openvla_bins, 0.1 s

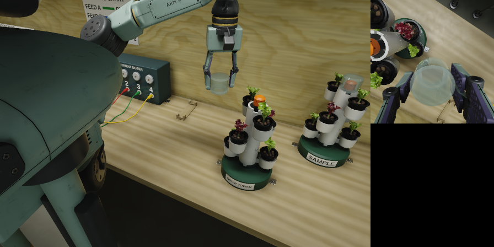R 99 -122 658, 1 82 57, -100 1 -1, 55. Base. Camera 606, -1 -82 -57

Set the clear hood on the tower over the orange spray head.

142 128 116 128 128 128 108 128 128 128
